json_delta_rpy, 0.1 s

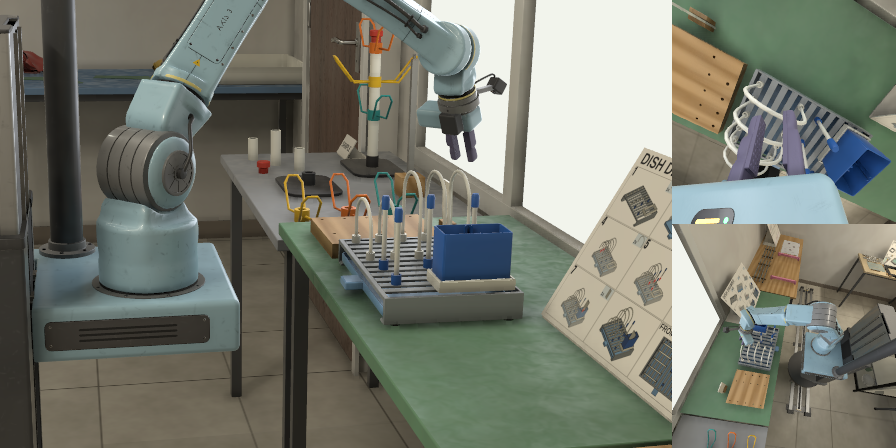R 608 148 187, 30 22 -93, 63 -77 3, 22. Base. Camera -33 -1624 538, 22 94 -25, 98 -22 2

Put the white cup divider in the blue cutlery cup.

{"arm": {"position": {"x": 5.0, "y": 20.4, "z": 1.0}, "rotation": {"roll": -0.2, "pitch": 0.6, "yaw": 4.3}}}
